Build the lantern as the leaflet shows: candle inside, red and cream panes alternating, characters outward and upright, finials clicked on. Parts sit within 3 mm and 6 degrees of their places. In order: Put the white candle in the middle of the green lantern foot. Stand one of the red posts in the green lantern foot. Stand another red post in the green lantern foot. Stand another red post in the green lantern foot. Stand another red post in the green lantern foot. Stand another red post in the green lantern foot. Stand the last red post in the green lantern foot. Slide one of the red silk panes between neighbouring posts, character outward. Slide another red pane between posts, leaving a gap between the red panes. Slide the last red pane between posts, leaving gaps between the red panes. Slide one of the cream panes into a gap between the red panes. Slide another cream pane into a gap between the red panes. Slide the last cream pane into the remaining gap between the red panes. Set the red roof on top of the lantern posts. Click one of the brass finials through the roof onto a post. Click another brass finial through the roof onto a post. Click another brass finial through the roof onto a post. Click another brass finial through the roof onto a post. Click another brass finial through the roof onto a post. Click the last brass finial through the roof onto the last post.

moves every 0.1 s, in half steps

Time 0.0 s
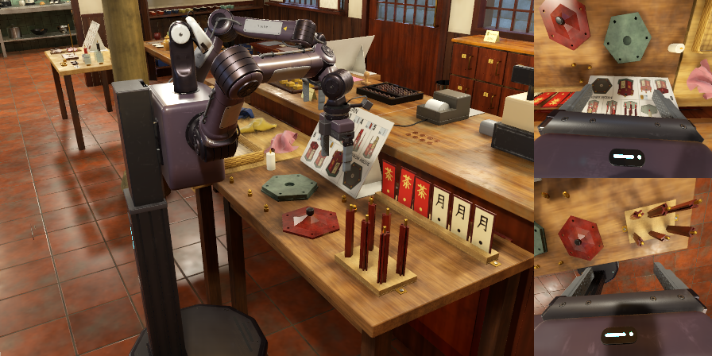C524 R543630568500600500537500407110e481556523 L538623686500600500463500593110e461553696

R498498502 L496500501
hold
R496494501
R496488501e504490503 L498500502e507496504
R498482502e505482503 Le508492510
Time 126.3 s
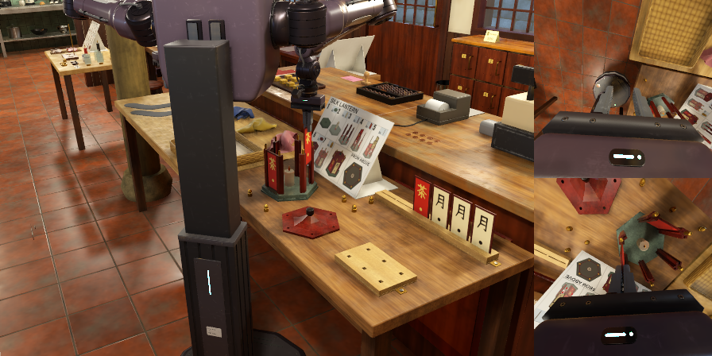C524 R532643672499600499410500544002e579536630 L412606701501600500582500557036e357526653

R503582496
R501574497
R501560497
R501542497
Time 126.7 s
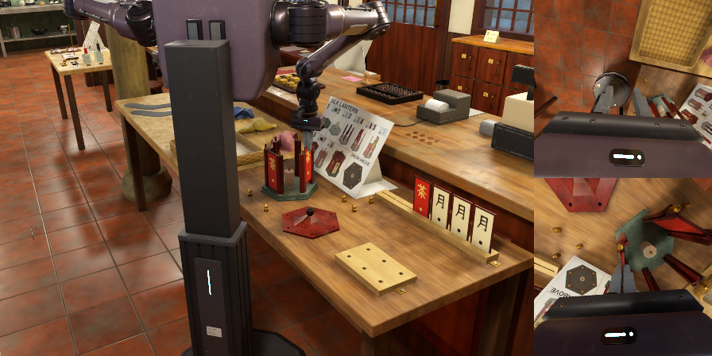C524 R532662672499600499410500544002e576546632 L412606701501600500582500557036e357526653

R501526497
R501514497
R502506495
hold
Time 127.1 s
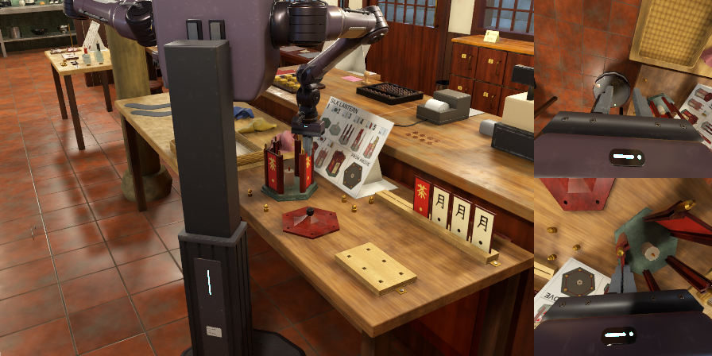C524 R532666672499600499410500544002e575549633 L412606701501600500582499557036e357526653

R501502497
hold
R501502497500500500524
hold
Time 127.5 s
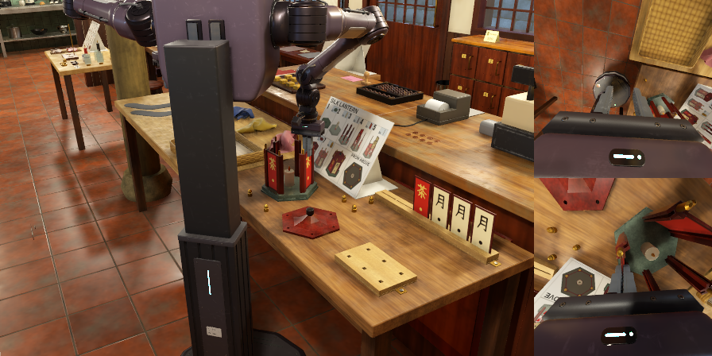C524 R532666672500600500410500544002e575549633 L412606701501600500582500557036e357526653

hold
hold
hold
hold
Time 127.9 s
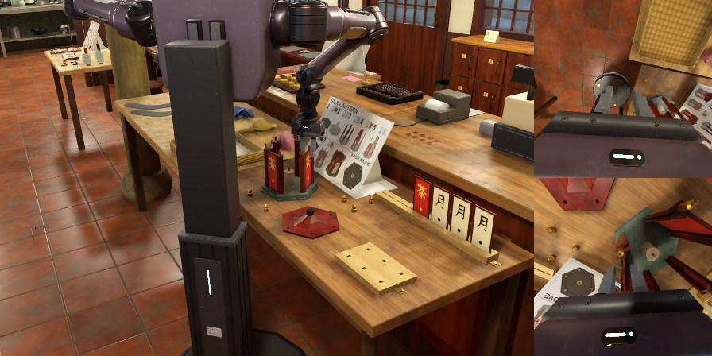C524 R532667672499600499410500544026e575549633 L412606701501600500582500557036e357526653

R501494497
R501474497
R505456496500498500500e504472500
R514456488500496500500
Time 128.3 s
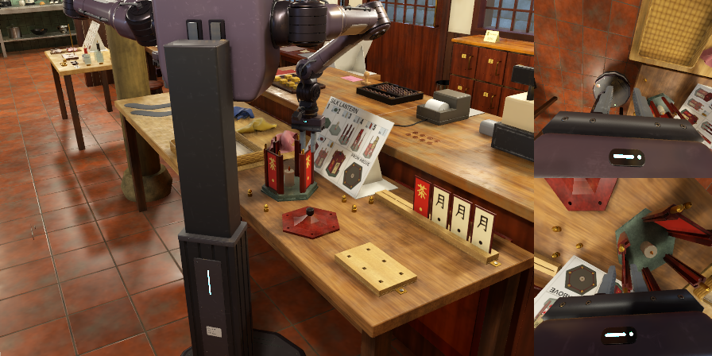C524 R533660672499600500410500543026e576546632 L412606701501600500582499557036e357526653

R530464479500492500500
R551478464500486500500e542492455
R568490453500480500500e551502440
R578500446500476500500e553506427
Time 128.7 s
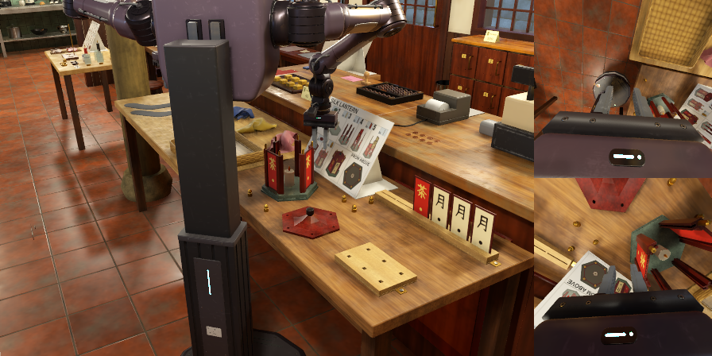C524 R545656664500600500405500532026e585542622 L412606701501600500582500557036e357526653

R584504443500474500500e547510423
R583506442500474500500e541512420
R583504442500474500500e535502421
R583504442500474500500e529500419
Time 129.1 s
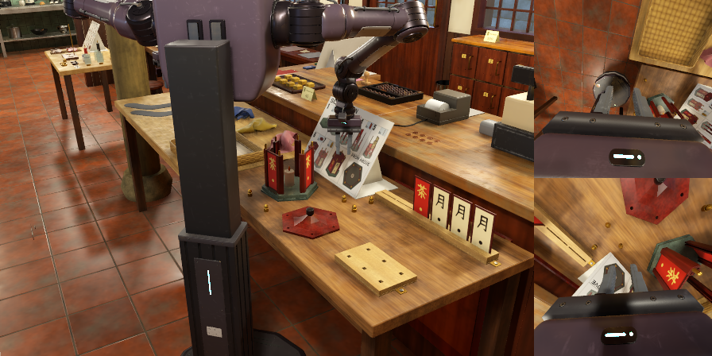C524 R561657652500600499401500514026e595544603 L412606701501600500582500557036e357526653

R582506444500474500500e523504420
R582506444500474500500
R584506443500474500500
R584506443500474500500
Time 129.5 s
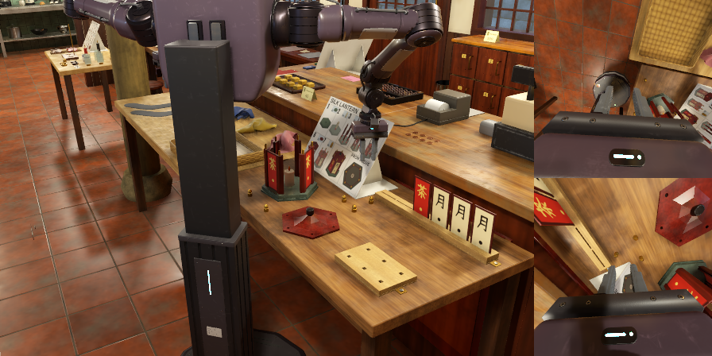C524 R583659638500600499400499492026e600543585 L412606701501600500582500557036e357526653

R582504444500474500500
R582504444501474497500
R582504444502474499500
R581504442500474500500
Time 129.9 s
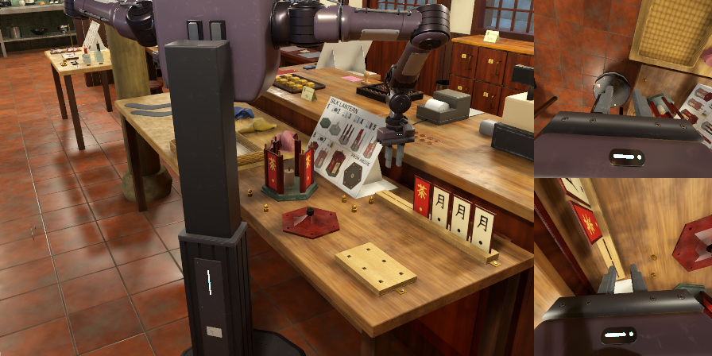C524 R601660626500600500404500472026e600543570 L412606700501600500582500557036e357526653

R581506442500476500500
R576504450500478500500
R565504455499478498500
R548502465499484498500
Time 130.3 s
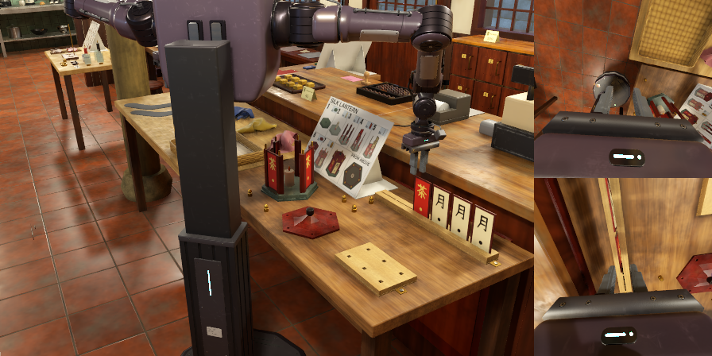C524 R617662615500600500410500456026e599543563 L412606700501600500582500557036e357526653

R532500475500490500500
R516498488500494500500
hold
hold
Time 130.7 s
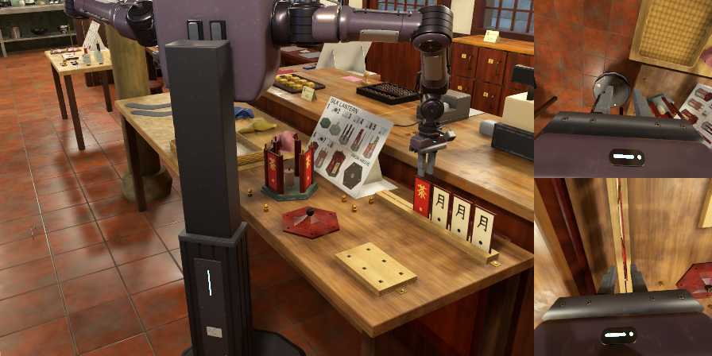C524 R621662613500600500412500453026e598543562 L412606700501600500582500557036e357526653

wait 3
R497498499
hold
hold
R498518501
R500536500
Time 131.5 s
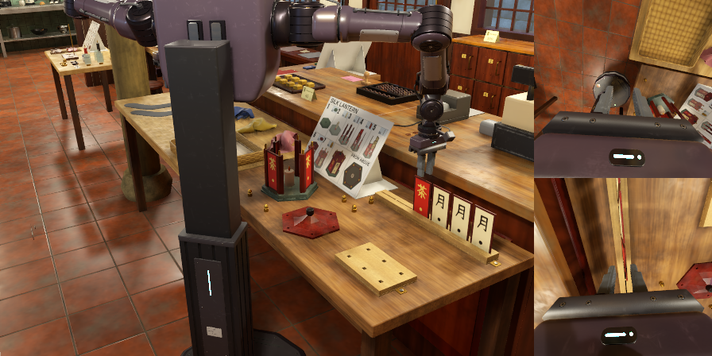C524 R621664614500600500412500453026e599543564 L412606700501600500582500557036e357526653

R499538498
R499532498
R497518499
hold
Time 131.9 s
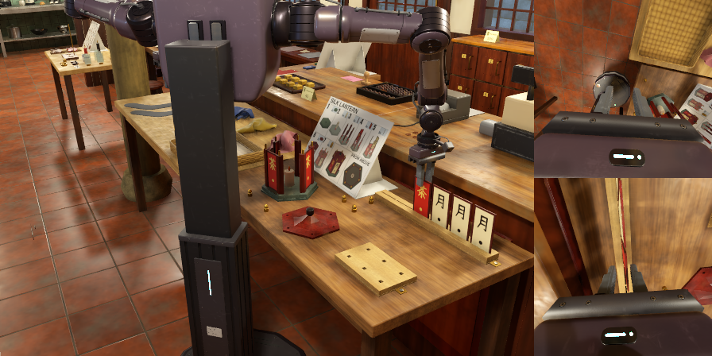C524 R621671614500600499412500453026e599545569 L412606701501600500582500557036e357526653

hold
R498496496502500499474
hold
hold
